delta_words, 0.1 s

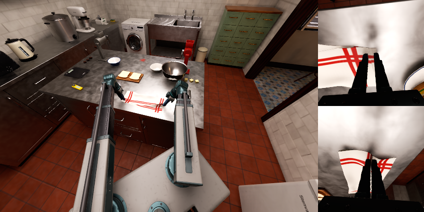R 43 669 554, -43 90 10, -22 0 -98, 2. L -321 690 636, 8 99 13, -96 4 27, 13. Camera 705, 0 78 63, 100 0 0

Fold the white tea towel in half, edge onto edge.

R left 7 up 9 away 6 tipaway 1 tipleft 5 open 3 L left 4 down 1 away 2 tipright 1 close 4
